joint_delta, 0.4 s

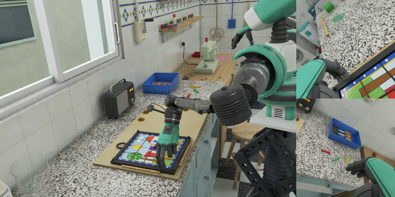R joints 95 99 -46 144 -80 91 -133, 295 -280 332, 0 -1 -100, 100 0 0, 96, tips 15 -12 123, 21 106 124, 4 106 125, -13 107 122, -28 104 102. L joints 93 106 -111 132 51 -102 138, 242 492 48, 0 0 -100, 34 -94 0, 64, tips 15 -7 125, 24 -86 126, 7 -86 125, -10 -40 65, -22 -39 57. Torso joints 316. Base. Camera -341 1153 638, 66 -67 -36, -73 -68 -8

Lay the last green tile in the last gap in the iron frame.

R499499499499499500500500 L507426533537522460498501t500500500i500500500m500500500r500500500l500500502 B500500500
